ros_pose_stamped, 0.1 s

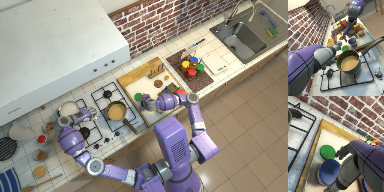R 538 -75 102, -2 1 -100, 97 -26 -3, 88, tips 15 -5 124, 24 98 126, 7 99 126, -10 40 66. L 558 333 300, 0 -10 -100, -31 95 -9, 0, tips 65 -95 80, 23 -80 105, 5 -84 111, -13 -79 106. Base. Camera 114 193 1411, 34 -20 -92, -51 -86 1
right_pose: {position: {x: 0.5383, y: -0.0746, z: 0.1022}, orientation: {x: -0.794, y: -0.608, z: 0.006, w: 0.012}}
right_gripper: {position: 0.0883}
right_thumb: {thumb_x: 0.0152, thumb_y: -0.0048, thumb_z: 0.1244}
right_index: {index_x: 0.0238, index_y: 0.0982, index_z: 0.1258}
right_middle: {middle_x: 0.0067, middle_y: 0.0988, middle_z: 0.1258}
right_ring: {ring_x: -0.0099, ring_y: 0.0404, ring_z: 0.0660}
left_pose: {position: {x: 0.5579, y: 0.3329, z: 0.3002}, orientation: {x: 0.158, y: -0.986, z: 0.048, w: 0.007}}
left_gripper: {position: 0.0000}
left_thumb: {thumb_x: 0.0649, thumb_y: -0.0952, thumb_z: 0.0800}
left_index: {index_x: 0.0228, index_y: -0.0801, index_z: 0.1047}
left_middle: {middle_x: 0.0049, middle_y: -0.0840, middle_z: 0.1108}
left_ring: {ring_x: -0.0133, ring_y: -0.0785, ring_z: 0.1058}
base: {forward: 0.0000, left: 0.0000, turn_left: 0.000}

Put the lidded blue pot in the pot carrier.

right_pose: {position: {x: 0.5384, y: -0.0748, z: 0.1021}, orientation: {x: -0.794, y: -0.608, z: 0.006, w: 0.012}}
right_gripper: {position: 0.0885}
right_thumb: {thumb_x: 0.0151, thumb_y: -0.0047, thumb_z: 0.1244}
right_index: {index_x: 0.0239, index_y: 0.0981, index_z: 0.1258}
right_middle: {middle_x: 0.0067, middle_y: 0.0986, middle_z: 0.1258}
right_ring: {ring_x: -0.0099, ring_y: 0.0402, ring_z: 0.0652}
left_pose: {position: {x: 0.5579, y: 0.3329, z: 0.2998}, orientation: {x: 0.158, y: -0.986, z: 0.048, w: 0.007}}
left_thumb: {thumb_x: 0.0649, thumb_y: -0.0952, thumb_z: 0.0799}
left_index: {index_x: 0.0226, index_y: -0.0806, index_z: 0.1051}
left_middle: {middle_x: 0.0049, middle_y: -0.0846, middle_z: 0.1111}
left_ring: {ring_x: -0.0136, ring_y: -0.0782, ring_z: 0.1062}
base: {forward: -0.0001, left: 0.0000, turn_left: 0.000}
